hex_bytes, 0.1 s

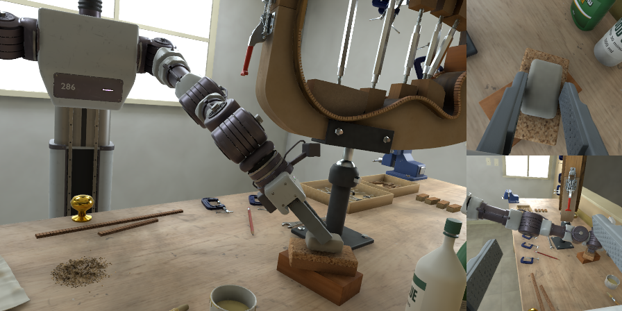R -439 -152 659, 92 7 38, 38 -34 -86, 104. L 187 236 567, 74 67 -5, -6 0 -100, 36. Camera 326, 2 20 98, 99 -12 0

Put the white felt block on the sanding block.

800800800800800800000800800800800800800AED
